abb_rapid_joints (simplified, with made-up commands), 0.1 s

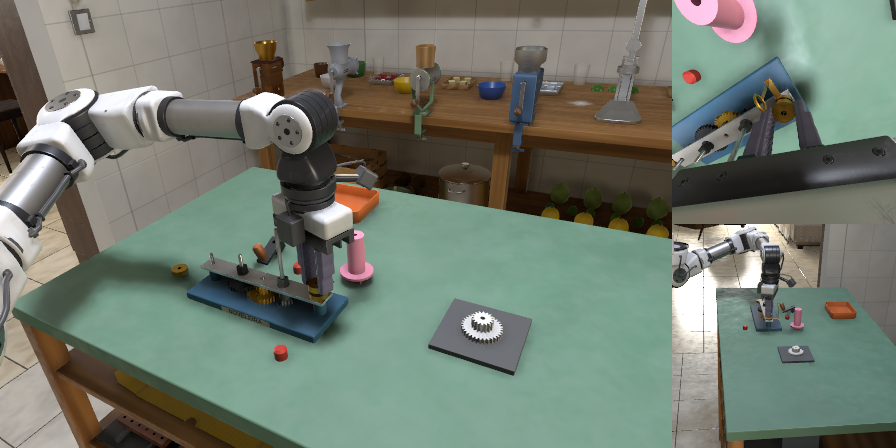R joints -23 105 79 118 72 93 -69, 560 -259 71, 0 0 -100, -47 -88 0, 25. Torso joints 567. Base. Camera 51 -495 458, 82 33 -47, 34 -94 -6
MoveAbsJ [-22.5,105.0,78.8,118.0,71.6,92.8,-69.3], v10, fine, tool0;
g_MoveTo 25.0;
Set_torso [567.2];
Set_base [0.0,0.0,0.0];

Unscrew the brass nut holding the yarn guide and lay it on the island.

MoveAbsJ [-23.0,108.4,80.7,118.2,69.9,89.7,-97.4], v150, fine, tool0;
g_MoveTo 0.0;
Set_base [-0.1,0.1,0.0];
